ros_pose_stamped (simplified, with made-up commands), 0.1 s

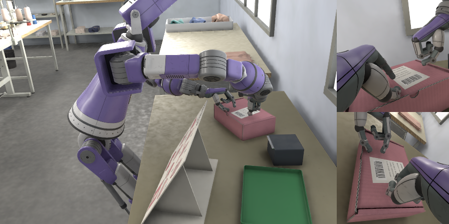R 570 -3 892, 1 3 -100, 8 100 3, 0, tips 27 61 107, 21 42 63, 6 40 64, -10 38 59. L 489 98 896, 55 -38 -75, -84 -23 -50, 9, tips 16 -31 122, 15 -66 126, 6 -44 74, -10 -40 66. Base. Camera 246 -1370 1579, -3 90 -43, 100 1 -5
right_pose: {position: {x: 0.5699, y: -0.0031, z: 0.8923}, orientation: {x: 0.039, y: 0.999, z: 0.016, w: 0.003}}
right_gripper: {position: 0.0000}
right_thumb: {thumb_x: 0.0271, thumb_y: 0.0607, thumb_z: 0.1068}
right_index: {index_x: 0.0207, index_y: 0.0420, index_z: 0.0634}
right_middle: {middle_x: 0.0056, middle_y: 0.0400, middle_z: 0.0643}
right_ring: {ring_x: -0.0097, ring_y: 0.0377, ring_z: 0.0590}
left_pose: {position: {x: 0.4886, y: 0.0976, z: 0.8958}, orientation: {x: -0.699, y: 0.620, z: -0.354, w: 0.042}}
left_gripper: {position: 0.0090}
left_thumb: {thumb_x: 0.0159, thumb_y: -0.0312, thumb_z: 0.1222}
left_index: {index_x: 0.0151, index_y: -0.0665, index_z: 0.1256}
left_middle: {middle_x: 0.0063, middle_y: -0.0439, middle_z: 0.0744}
left_ring: {ring_x: -0.0098, ring_y: -0.0405, ring_z: 0.0657}
base: {forward: 0.0000, left: 0.0000, turn_left: 0.000}

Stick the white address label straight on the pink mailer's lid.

right_pose: {position: {x: 0.5716, y: -0.0036, z: 0.8904}, orientation: {x: 0.039, y: 0.999, z: 0.016, w: 0.002}}
right_thumb: {thumb_x: 0.0270, thumb_y: 0.0620, thumb_z: 0.1061}
right_index: {index_x: 0.0209, index_y: 0.0415, index_z: 0.0642}
right_middle: {middle_x: 0.0056, middle_y: 0.0393, middle_z: 0.0647}
right_ring: {ring_x: -0.0097, ring_y: 0.0378, ring_z: 0.0590}
left_pose: {position: {x: 0.4888, y: 0.0952, z: 0.8805}, orientation: {x: -0.702, y: 0.621, z: -0.348, w: 0.040}}
left_gripper: {position: 0.0432}
left_thumb: {thumb_x: 0.0088, thumb_y: 0.0037, thumb_z: 0.1234}
left_index: {index_x: 0.0145, index_y: -0.0671, index_z: 0.1256}
left_middle: {middle_x: 0.0063, middle_y: -0.0436, middle_z: 0.0738}
left_ring: {ring_x: -0.0098, ring_y: -0.0405, ring_z: 0.0658}
base: {forward: 0.0000, left: 0.0001, turn_left: 0.000}
